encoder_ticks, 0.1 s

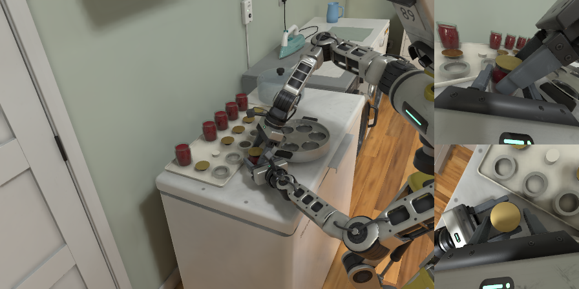R joints 107 64 -122 119 -115 53 55, 469 -256 912, 46 8 -88, 16 -99 0, 69. L joints 48 -3 -78 65 -19 2 -115, 477 -261 897, 37 -93 -9, -93 -37 0, 59. Torso joints 402. Base. Camera 566 759 1619, 3 -84 -54, -99 3 -10
3260,2771,664,3400,735,2654,2678,69,2594,2012,1162,2791,1829,2075,742,59,402,0,0,2048

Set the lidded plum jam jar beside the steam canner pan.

3260,2772,664,3401,735,2655,2678,74,2594,2012,1161,2791,1829,2075,743,48,402,0,0,2048
